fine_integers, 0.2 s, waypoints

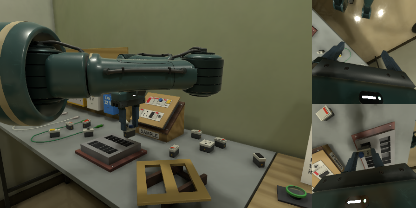R 351 -349 886, 0 0 -100, -72 69 0, 41. L 296 148 1028, 0 0 -100, 0 100 0, 110. Base. Camera -327 -431 1116, 97 -1 -22, -1 -100 0
35126,-34875,88574,12377,-28845,21,4098,29577,14850,102827,1,-31384,-20,11000,0,0,0

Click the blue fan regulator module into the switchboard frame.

36337,-31959,87974,13128,-28511,22,3107,29571,14839,102833,1,-31382,-12,11000,1,20,-1
